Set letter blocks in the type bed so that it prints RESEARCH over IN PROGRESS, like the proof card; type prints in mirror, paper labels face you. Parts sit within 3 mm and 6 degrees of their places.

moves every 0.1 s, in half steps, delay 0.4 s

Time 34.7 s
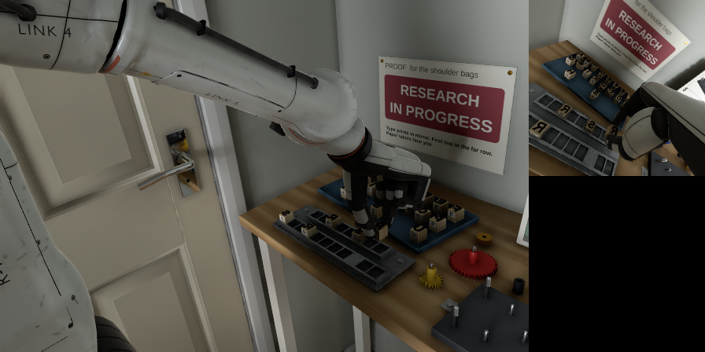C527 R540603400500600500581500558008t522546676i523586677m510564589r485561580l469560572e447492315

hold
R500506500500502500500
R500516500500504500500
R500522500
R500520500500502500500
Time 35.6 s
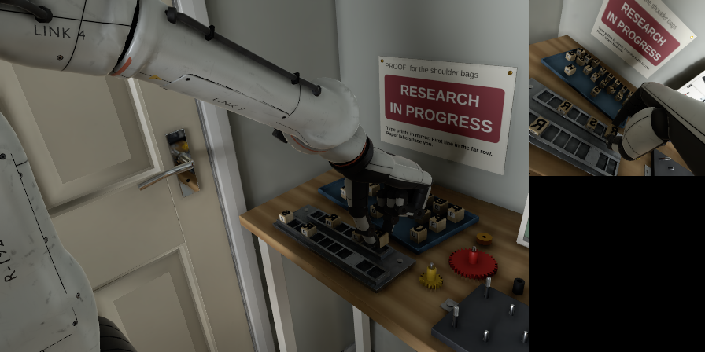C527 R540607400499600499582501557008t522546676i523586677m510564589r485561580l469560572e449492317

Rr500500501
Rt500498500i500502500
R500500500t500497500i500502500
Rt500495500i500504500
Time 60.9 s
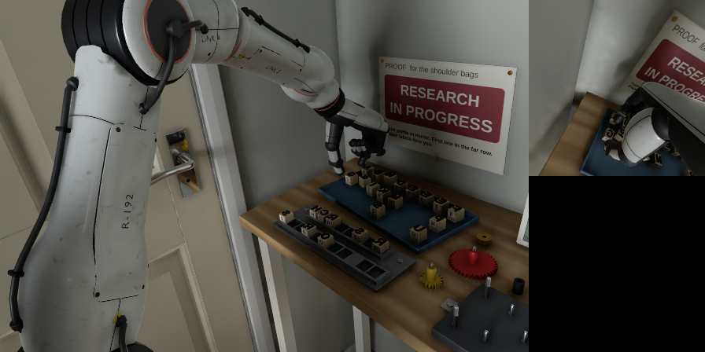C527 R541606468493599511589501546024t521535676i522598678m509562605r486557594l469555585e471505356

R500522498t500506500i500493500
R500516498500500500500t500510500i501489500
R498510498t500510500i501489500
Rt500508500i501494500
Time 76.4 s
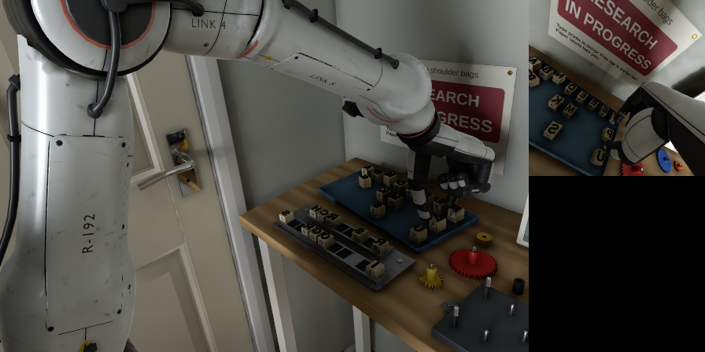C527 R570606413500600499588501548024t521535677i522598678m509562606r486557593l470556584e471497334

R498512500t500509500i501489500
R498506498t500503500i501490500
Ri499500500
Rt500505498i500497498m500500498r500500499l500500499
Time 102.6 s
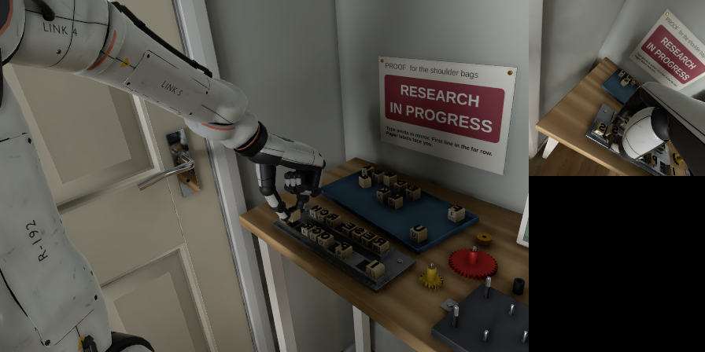C527 R503608429500600499582501557007t521547675i522586677m509564589r486561580l469560572e450492321

R500504500
hold
hold
hold
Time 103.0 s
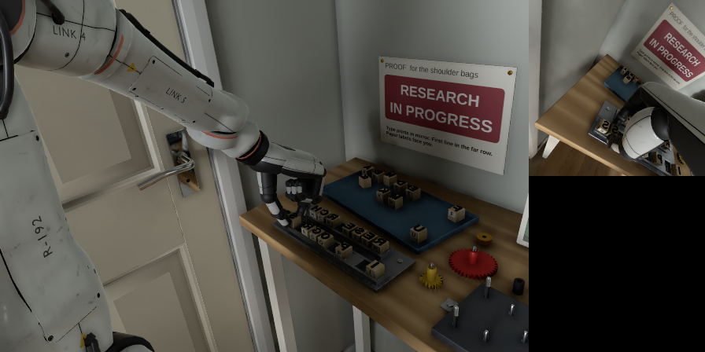C527 R503611429500600499583501556007t521547675i522586677m509564589r486561580l469560572e450492323

Rt501504499i501495499
Rt500501500i500499500
Rt500499500i500501500
Rt500499500i500502500
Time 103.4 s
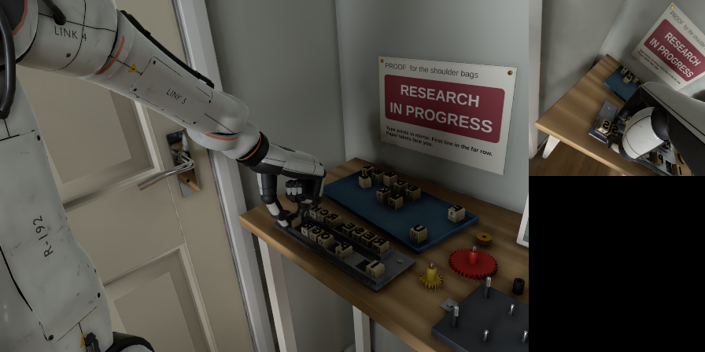C527 R503612429500600499583501556007t521547676i522586677m509564589r486561580l469560572e450492324

Rt500498500i500502500
Rt500498500i500503500
Rt500497500i499503500
hold
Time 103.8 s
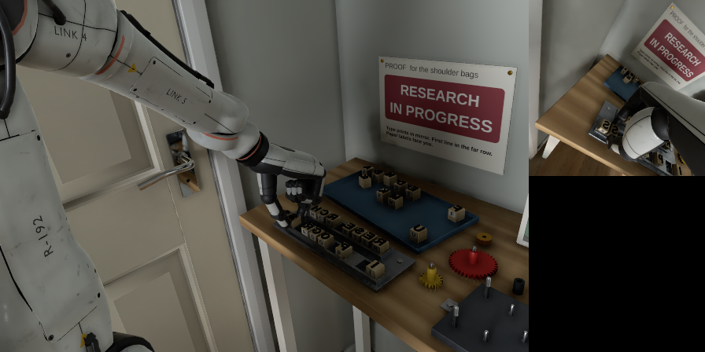C527 R503612429500600499582501557009t521545676i522587677m509564589r486561580l469560572e450492324

Rt500497500m500498504r500498503l501498503
Ri500502500m500499506r500496505l501497504
R500494498t501497500i500503500m500499511r500497509l501497508
R500486498i500502501m500499509r500499506l500499505
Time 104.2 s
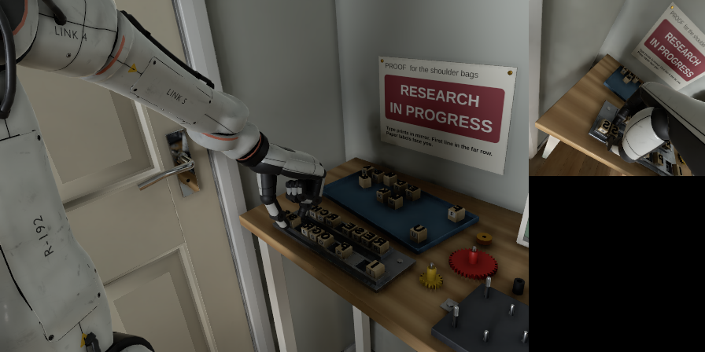C527 R503612429500600499582501557014t521543676i522590677m509564589r486561580l469560572e450492324

R500476498t501495501i500504501m500500505r500500504l500499504
R500466498m500500503r500500503l500500502
R504462502m500500503r500500503l501500502
R510466509m500500503r500500503l501500502
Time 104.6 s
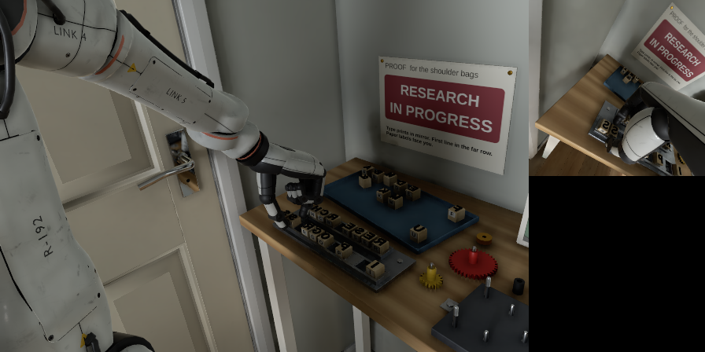C527 R503611429500600499582501557018t521540676i522594677m509562597r486557587l470556578e450492323

R527478524500502500500t500499500m500500503r500500503l501500502
R548490545m500500503r500500503l500500502
R569498564500504500500l500500502
R584498577500506500500
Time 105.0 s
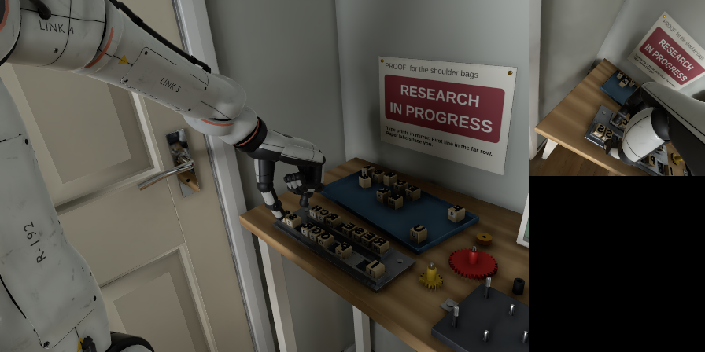C527 R503604429500600499583501556023t522536677i522598678m509561602r486557591l469556582e449492320

R591498585500506500500
R593498585502506498500
R593498585504506496500
R593496585504506496500
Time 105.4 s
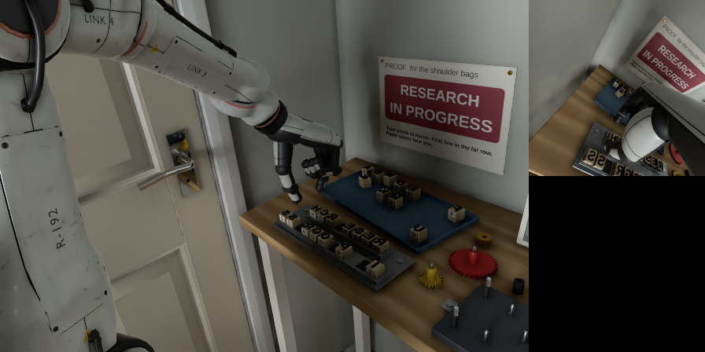C527 R515602441499600498584502554024t521535677i522598678m509561605r486557594l469556584e453493330

R588500581502506496500
R578504573502504496500
R557508553504504496500
R532510528
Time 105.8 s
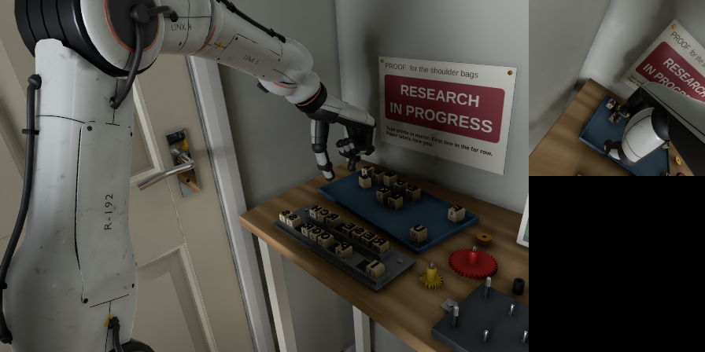C527 R536602460498600498586503551024t521535677i522598678m509561605r486557594l470556584e465501350

R513508513
R504508504
R500506500
hold
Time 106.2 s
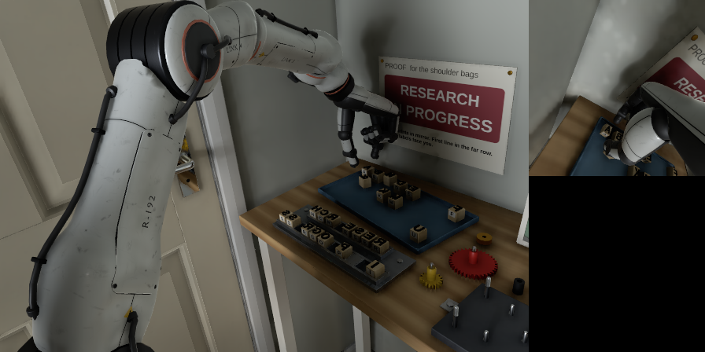C527 R551604473499600498588502548024t521535677i522598678m509561605r486557594l470556584e475513365

hold
hold
hold
R500506498t500506500i500494500
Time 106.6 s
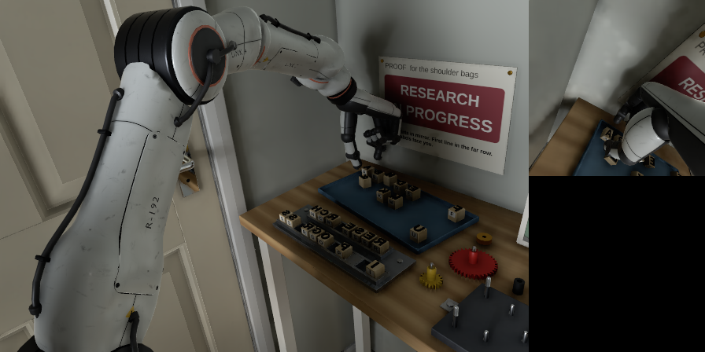C527 R552606474500600499588501548024t521535677i522598678m509561605r486557594l470556584e477515367

R500516498
R500522500500502500500
R500520500t500504499i500495499m500501500r500500499
R498516498t500502500r500499500
R498512498t500504500i500494500
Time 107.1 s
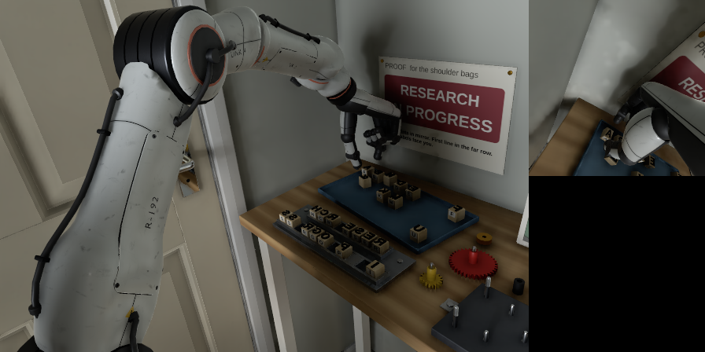C527 R552606474500600499588500548022t522536677i522597679m509561605r486557594l470556584e477514367

hold
R500500498t500504500i500496500
Rt500501500r500501500
Rt500505498i501494498m500500499r500501498l501500499
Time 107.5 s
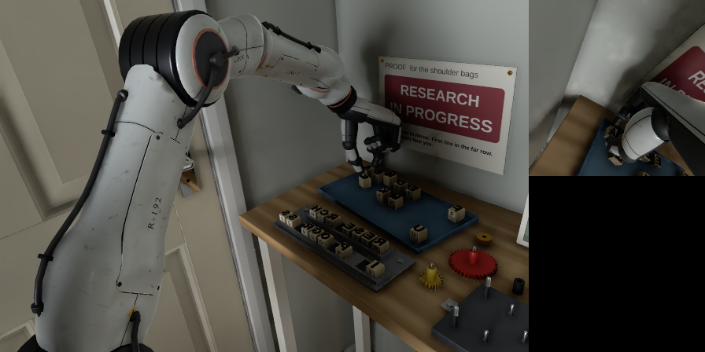C527 R552611475500600499588501547013t522542676i522590678m509562605r486557594l470556584e477516368

R500496498t500510497i501490497m500499495r500500496l501500496
R500488498t501513496i502487496r500500496
R500478498m500500495r500500496l501501496
R498466498m500500495r500500496l501501496
